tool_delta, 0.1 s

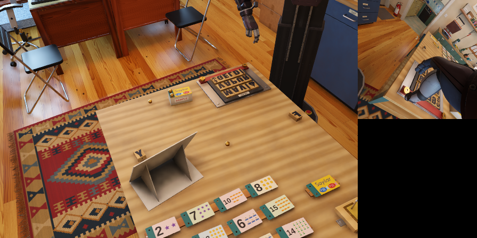R 324 836 1445, 0 100 0, 36 0 -93, 60, tips 12 3 104, 20 75 105, 5 76 105, -9 34 56, -18 33 50. Base. Camera 1005, -5 70 72, 100 7 0

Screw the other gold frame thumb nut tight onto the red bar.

done
